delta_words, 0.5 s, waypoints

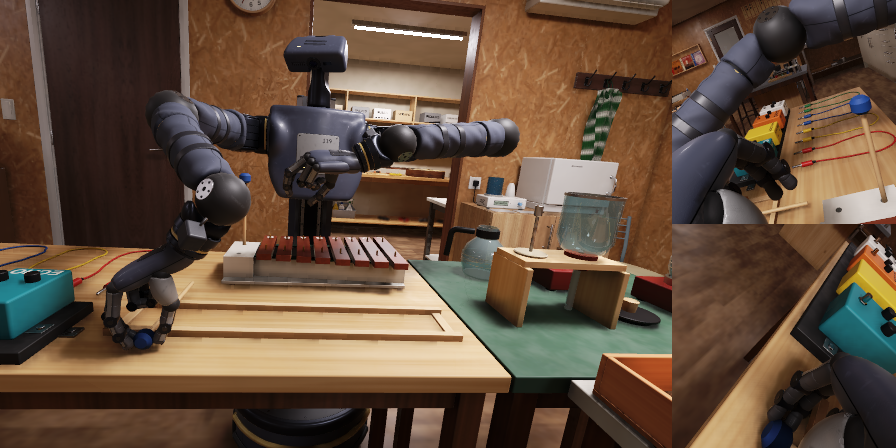R -251 265 413, 0 100 0, -98 0 -18, 21, tips 15 28 124, 24 64 125, 6 65 125, -10 40 63, -21 39 57. L -66 86 680, -50 85 18, 84 42 33, 37, tips 15 -21 124, 24 -73 126, 6 -73 126, -10 -40 66, -22 -39 59. Camera 287, 1 21 98, 100 -7 0

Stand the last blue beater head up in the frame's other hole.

R up 16 tipaway 0 close 15t501507498i499497499m500497499r500501496l500501496 L right 0 open 1t500500500m500500500r500500500l500500500
